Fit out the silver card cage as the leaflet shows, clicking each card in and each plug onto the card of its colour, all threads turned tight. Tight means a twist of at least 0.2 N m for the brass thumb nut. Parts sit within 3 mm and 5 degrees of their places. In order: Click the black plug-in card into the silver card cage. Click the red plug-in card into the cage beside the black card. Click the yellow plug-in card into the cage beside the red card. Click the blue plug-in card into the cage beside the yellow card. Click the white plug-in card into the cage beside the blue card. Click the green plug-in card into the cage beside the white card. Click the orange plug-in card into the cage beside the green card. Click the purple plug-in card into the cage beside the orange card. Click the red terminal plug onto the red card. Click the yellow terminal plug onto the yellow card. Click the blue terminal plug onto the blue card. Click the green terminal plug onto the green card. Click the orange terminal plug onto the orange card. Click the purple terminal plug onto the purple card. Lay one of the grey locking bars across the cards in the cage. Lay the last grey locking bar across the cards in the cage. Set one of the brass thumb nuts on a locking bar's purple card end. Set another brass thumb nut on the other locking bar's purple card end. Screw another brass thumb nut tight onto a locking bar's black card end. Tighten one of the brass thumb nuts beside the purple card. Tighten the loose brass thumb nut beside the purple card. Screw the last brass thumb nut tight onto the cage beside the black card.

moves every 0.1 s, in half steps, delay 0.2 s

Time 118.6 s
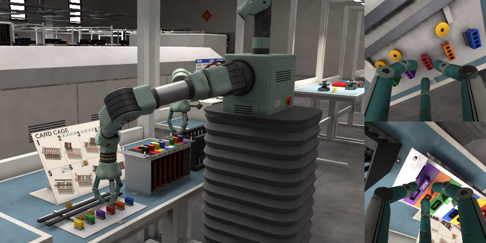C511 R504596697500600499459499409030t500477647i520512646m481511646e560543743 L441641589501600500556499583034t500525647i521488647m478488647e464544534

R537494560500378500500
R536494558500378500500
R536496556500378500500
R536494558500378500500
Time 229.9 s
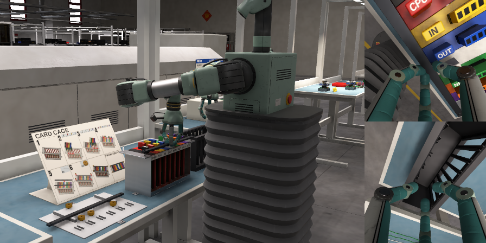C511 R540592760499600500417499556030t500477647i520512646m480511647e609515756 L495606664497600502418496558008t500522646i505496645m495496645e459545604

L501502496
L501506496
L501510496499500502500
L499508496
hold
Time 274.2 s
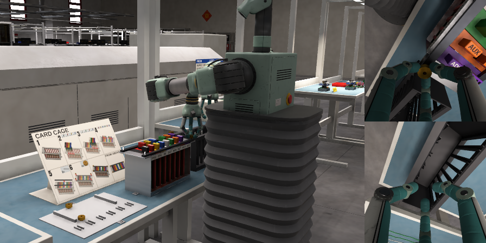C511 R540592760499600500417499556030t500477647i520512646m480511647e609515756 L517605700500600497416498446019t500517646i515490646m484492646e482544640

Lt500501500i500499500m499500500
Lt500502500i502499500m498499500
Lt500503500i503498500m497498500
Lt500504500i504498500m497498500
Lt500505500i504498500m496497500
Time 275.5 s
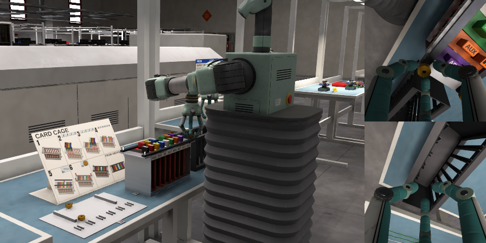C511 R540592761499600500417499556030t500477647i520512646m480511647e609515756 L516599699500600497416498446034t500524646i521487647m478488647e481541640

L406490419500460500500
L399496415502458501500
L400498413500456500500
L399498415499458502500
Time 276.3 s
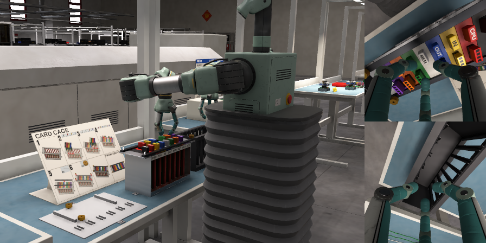C511 R541592761499600500418499557030t500477647i520512646m480511647e609515756 L480595670500600498455498411034t500525646i521487647m478488647e459540606

L400498413500458500500
L400498413499458502500
L399498415499458502500
L401498416499458502500
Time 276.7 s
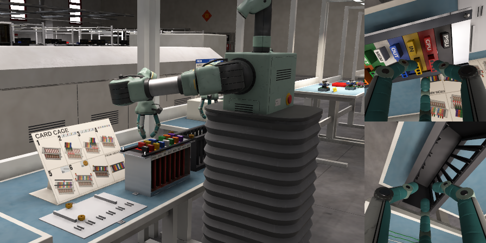C511 R540592760499600500417499556030t500477647i520512646m480511647e609515756 L461595655501600498481498402034t500525646i521487647m478488647e455541588

L401496416501456502500
L401498416501456502500
L401502416500458500500
L405508417500458500500
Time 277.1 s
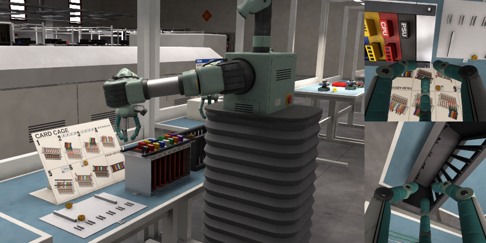C511 R540592760499600500417499556030t500477647i520512646m480511647e609515756 L445595642500600499505499400034t500525646i521487647m478488647e454540572

L410520421499458502500
L416532422499458502500
L423546426499458502500
L431560428499458502500
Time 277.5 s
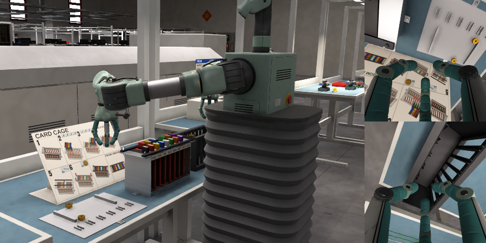C511 R540592760499600500417499556030t500477647i520512646m480511647e609515756 L425600626501600499535498406034t500525646i521487647m478488647e455541563

L436576432499458502500
L441586436501458502500
L445594437501458502500
L447596437499458502500
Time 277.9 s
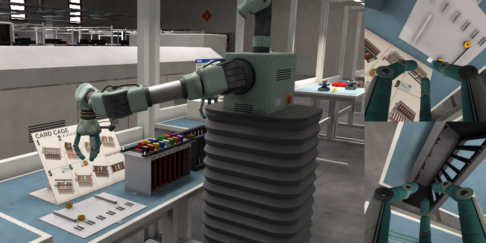C511 R540592760499600500417499556030t500477647i520512646m480511647e609515756 L414612615501600499556499417034t500525646i521487647m478488647e457548559

L447598439499458502500
L450596442499460502500
L461592454499468502500
L476582468499478502500
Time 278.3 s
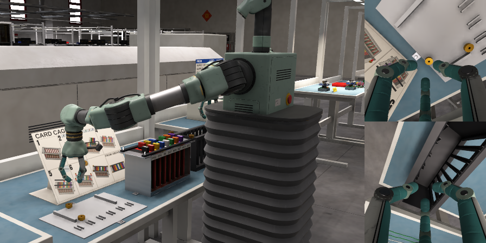C511 R540592760499600500417499556030t500477647i520512646m480511647e609515756 L403633603501600499578499438034t500525646i521487647m478488647e459557562

L490554483
hold
hold
L502496499499500502500
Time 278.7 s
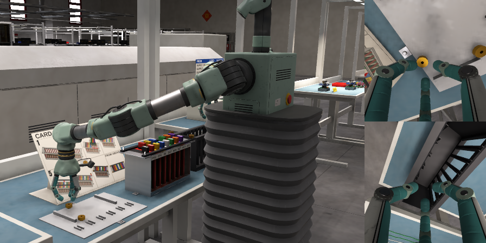C511 R540592760499600500417499556030t500477647i520512646m480511647e609515756 L400643600501600499582499443034t500525646i521487647m478488647e460562569

L502496499
hold
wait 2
L504496501
L506494502
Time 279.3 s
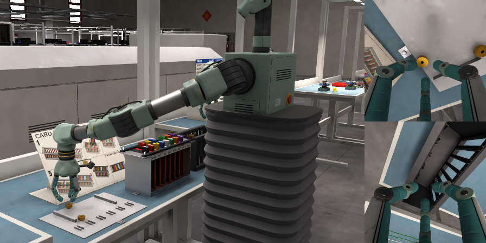C511 R540592760499600500417499556030t500477647i520512646m480511647e609515756 L400643600500600499582499443034t500525646i521487647m478488647e460562569

hold
hold
hold
R469500468500494500500 L503506503502500501500
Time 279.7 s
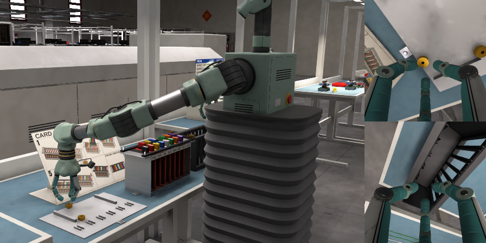C511 R540592760499600500417499556030t500477647i520512646m480511647e609515756 L401642600500600499582499443034t500525646i521487647m478488647e460562568

R436502438500488500500 L502514507504498499500
R413502417500482500500 L502526507
R410502414500482500500 L501530502
R410502414500482500500 L502528499
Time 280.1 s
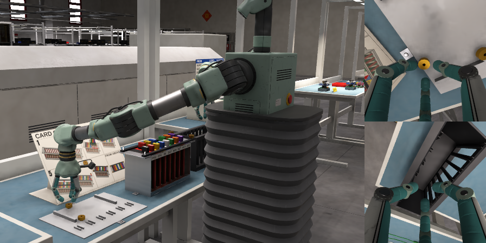C511 R529593750499600500413500550030t500477647i520512646m480511647e599514756 L400646601501600500583500444034t500525646i521487647m478488647e461563571

R412504415500482500500 L505522497
R414502415500482500500 L505514497
R414502415500482500500 L506506500
R413502417500482500500
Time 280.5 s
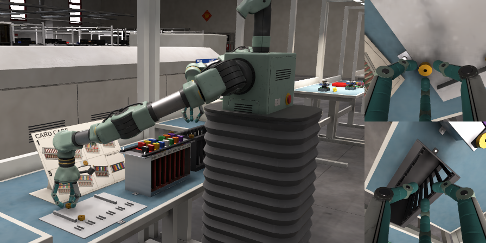C511 R514594736500600500409500541030t500477647i520512646m480511647e580514752 L400650601501600501583500444034t500525646i521487647m478488647e462565576

R415504420499482502500 L504496499
R423510426499484502500
R435516436499486502500
R461512460
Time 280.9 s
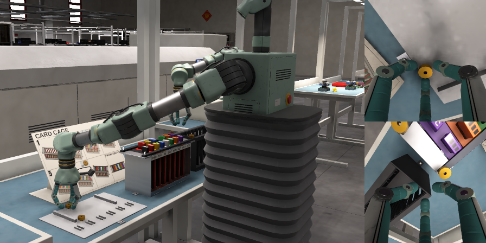C511 R496596720500600500404500529030t500477647i520512646m480511647e561515745 L400651601500600501583500444034t500525646i521487647m478488647e462566577

R486506484500496500500
R501498498
hold
hold
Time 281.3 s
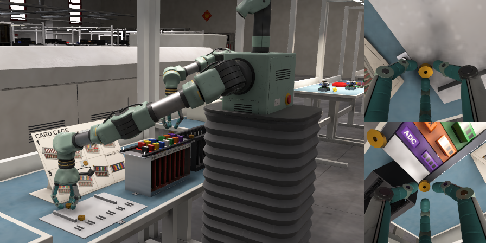C511 R492597716500600500404500527030t500477647i520512646m480511647e555516741 L400651601500600501583500444034t500525646i521487647m478488647e462566577

hold
hold
R504498501 L509494498
R503498503
hold
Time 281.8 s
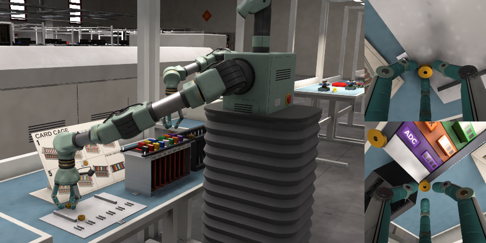C511 R492597716500600500404500527030t500477647i520512646m480511647e555516741 L400651601500600501583500444034t500525646i521487647m478488647e462566577

hold
hold
R504508501 Lt500496500i496503500m504502500
R503518503
R504524501 Lt500496500i496503500m505502500
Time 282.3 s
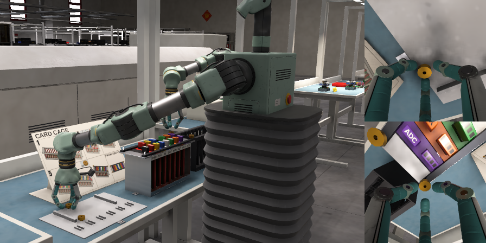C511 R492598717500600500404500527030t500477647i520512646m480511647e555517742 L400651601500600501583500444032t500524646i521488647m479488647e462566576

R504524501 Lt500496500i496503500m505502500
R504520499 Lt500496500i496503500m504502500
R502514501 Lt500496500i495503500m505503500
R502506501 Lt500498499i496502498m504503498
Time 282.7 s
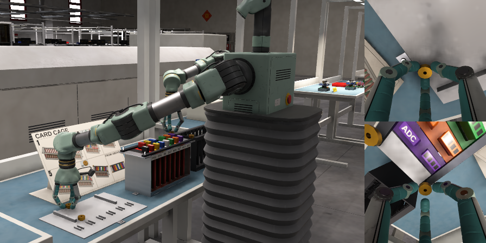C511 R493603717500600500404500527030t500477647i520512646m480511647e555520742 L400651601500600501583500444022t500519647i516491647m483490647e462566576

Lt500494496i490505494m510506494
L506492500t500489494i485508490m515509490
L506482500m515508491
R504498499 L506460500i486507492
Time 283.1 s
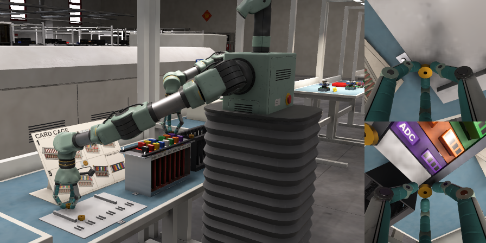C511 R492603717500600500404500527030t500477647i520512646m480511647e555520741 L400650601500600501583500444020t500518646i515492646m484491646e462566576

L508438502i487506493
L514420510500504500500
L523412521500510500500
L538406536500516500500
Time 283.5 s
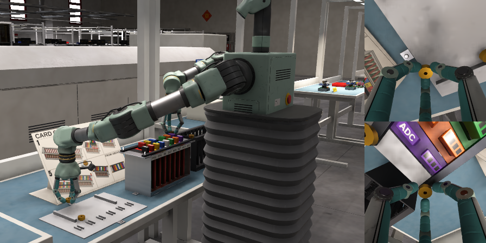C511 R492604717500600500404500527030t500477647i520512646m480511647e555520742 L402640602500600500582500443019t500518646i515492645m484491646e460562568

L547404547500522500500
L554402553500524500500
L553402555500524500500
L555402557501524498500
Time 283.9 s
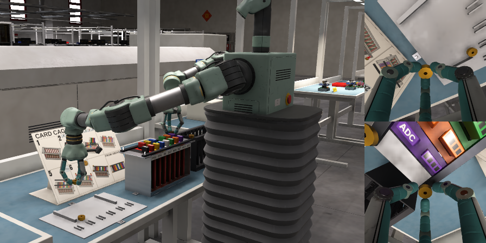C511 R492604717500600500404500527030t500477647i520512646m480511647e555520742 L410622611500600500573500432019t500518646i515492645m485491646e459555560

L553402556501524498500
L555406557501524498500
L556414559500524500500
L563428564500524500500
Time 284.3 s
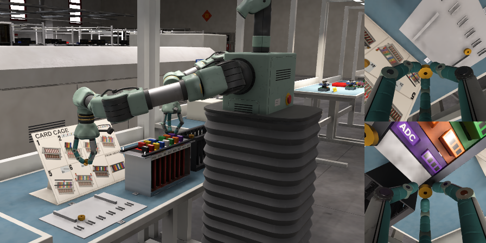C511 R492604717500600500404500527030t500477647i520512646m480511647e555520742 L419605621500600500562500422019t500518646i515492645m485491646e456546559

L568444569500524500500
L574460575501524498500
L580476579501524498500
L583486582500524500500
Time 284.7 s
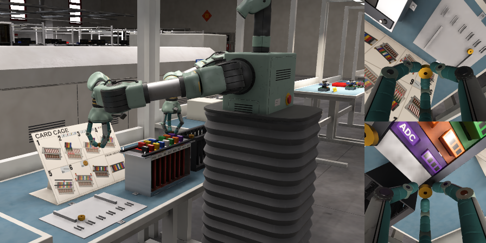C511 R492604717500600500404500527030t500477647i520512646m480511647e555520742 L431596634500600500549500413019t500518646i515492645m485491646e455542565

L583496580500522500500
L565514564500516500500
L541528539501510498500
L518526516
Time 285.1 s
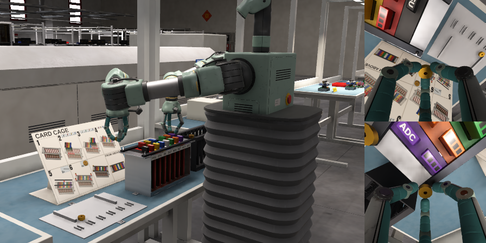C511 R493604717500600500404500527030t500477647i520512646m480511647e555520742 L444596646500600500538500408019t500518646i515492645m485491646e454542576

hold
L502500499t500489495i487505494m514509492
hold
hold
